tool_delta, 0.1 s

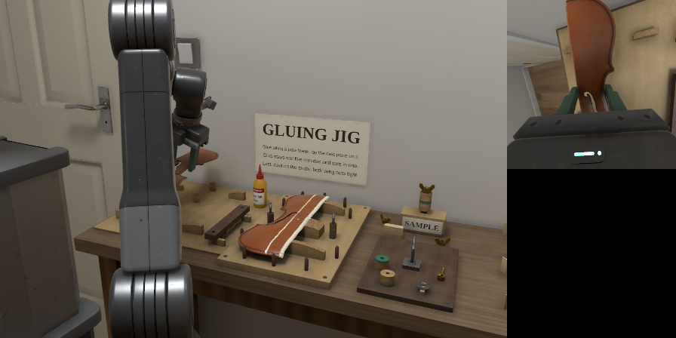R -191 380 1217, -19 93 31, 85 31 -43, 51. Base. Camera 507, 0 31 95, 100 1 0

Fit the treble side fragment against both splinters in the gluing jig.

R506552471500500500491 B500500500
